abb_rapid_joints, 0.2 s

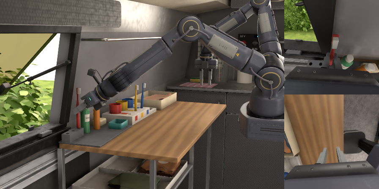R joints 28 16 26 113 -33 56 -74, 392 -283 982, 0 0 -100, -100 0 0, 30. L joints 8 57 -26 65 -88 -19 78, 756 398 937, 82 -1 -57, -1 -100 0, 11. Torso joints 539. Base. Camera 5 1689 1239, 35 -92 -16, -94 -35 0
T_ROB_R: MoveAbsJ [28.4,15.7,25.6,113.2,-32.9,55.9,-74.3], vmax, fine, tool0;
T_ROB_R: g_MoveTo 30.4;
T_ROB_L: MoveAbsJ [7.5,56.7,-26.3,65.1,-88.0,-19.3,77.9], vmax, fine, tool0;
T_ROB_L: g_MoveTo 11.3;
Set_torso [538.9];
Set_base [0.0,0.0,0.0];

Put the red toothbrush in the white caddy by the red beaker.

T_ROB_L: MoveAbsJ [6.6,55.5,-27.2,65.8,-90.1,-19.6,80.4], vmax, fine, tool0;
T_ROB_L: g_MoveTo 9.0;
Set_base [0.0,-0.2,0.0];
